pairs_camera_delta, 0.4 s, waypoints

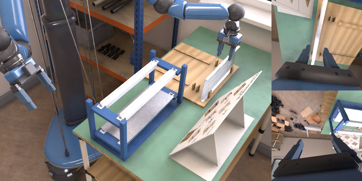R -305 21 1006, 51 80 33, 37 -55 75, 94. L 421 -167 1471, -1 74 68, -78 -43 45, 46. Camera 1070, 1 -73 -68

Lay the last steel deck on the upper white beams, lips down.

R: position x=-1 y=+0 z=+0 rotation rx=+0.0 ry=+0.1 rz=+0.0 | L: position x=+2 y=+50 z=+46 rotation rx=+0.4 ry=+0.2 rz=-0.6
